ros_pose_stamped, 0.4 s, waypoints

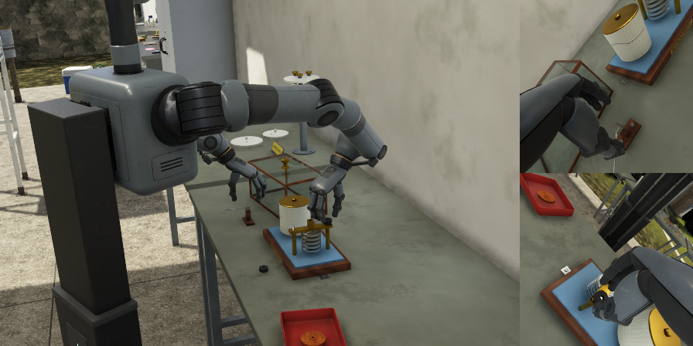R 537 -144 140, 0 0 -100, -99 17 0, 30, tips 17 24 124, 26 70 125, 6 70 124, -13 40 66. L 549 225 92, 0 0 -100, -62 78 0, 64, tips 17 -6 124, 27 -87 125, 6 -87 124, -16 -87 121. Base. Camera -629 -1216 837, 61 71 -34, 74 -67 -6
right_pose: {position: {x: 0.5366, y: -0.1436, z: 0.1400}, orientation: {x: -0.644, y: 0.765, z: 0.002, w: 0.001}}
right_gripper: {position: 0.0303}
right_thumb: {thumb_x: 0.0173, thumb_y: 0.0235, thumb_z: 0.1235}
right_index: {index_x: 0.0257, index_y: 0.0705, index_z: 0.1249}
right_middle: {middle_x: 0.0056, middle_y: 0.0702, middle_z: 0.1245}
right_ring: {ring_x: -0.0131, ring_y: 0.0403, ring_z: 0.0663}
left_pose: {position: {x: 0.5489, y: 0.2247, z: 0.0919}, orientation: {x: -0.329, y: 0.944, z: -0.001, w: 0.001}}
left_gripper: {position: 0.0645}
left_thumb: {thumb_x: 0.0166, thumb_y: -0.0062, thumb_z: 0.1239}
left_index: {index_x: 0.0272, index_y: -0.0869, index_z: 0.1252}
left_middle: {middle_x: 0.0056, middle_y: -0.0874, middle_z: 0.1244}
left_ring: {ring_x: -0.0162, ring_y: -0.0873, ring_z: 0.1212}
base: {forward: 0.0000, left: 0.0000, turn_left: 0.000}

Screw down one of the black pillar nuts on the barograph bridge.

right_pose: {position: {x: 0.5378, y: -0.1412, z: 0.1407}, orientation: {x: -0.909, y: 0.416, z: 0.000, w: 0.000}}
right_thumb: {thumb_x: 0.0172, thumb_y: 0.0230, thumb_z: 0.1235}
right_index: {index_x: 0.0256, index_y: 0.0702, index_z: 0.1250}
right_middle: {middle_x: 0.0056, middle_y: 0.0707, middle_z: 0.1245}
right_ring: {ring_x: -0.0133, ring_y: 0.0403, ring_z: 0.0665}
left_pose: {position: {x: 0.5486, y: 0.2246, z: 0.0921}, orientation: {x: -0.329, y: 0.944, z: -0.001, w: 0.001}}
left_thumb: {thumb_x: 0.0165, thumb_y: -0.0066, thumb_z: 0.1239}
left_index: {index_x: 0.0268, index_y: -0.0868, index_z: 0.1252}
left_ring: {ring_x: -0.0161, ring_y: -0.0878, ring_z: 0.1212}
